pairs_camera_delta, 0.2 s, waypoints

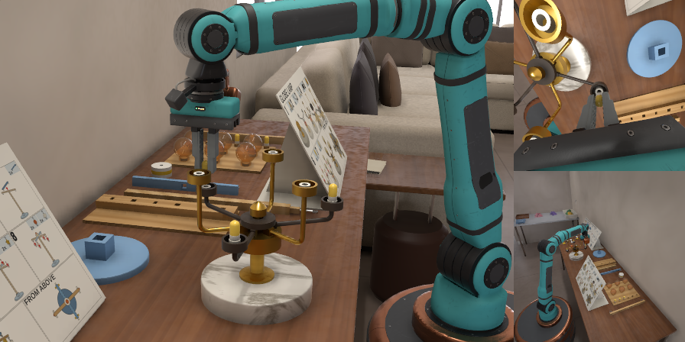R -90 -10 1060, -2 95 32, -97 -10 24, 13. Base. Camera 537, 2 -95 -32

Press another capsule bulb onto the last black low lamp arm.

position x=+1 y=+10 z=+3 rotation rx=+0.0 ry=+0.1 rz=+0.0 grip=-13 | base forward=+0 left=+0 turn_left=+0.0
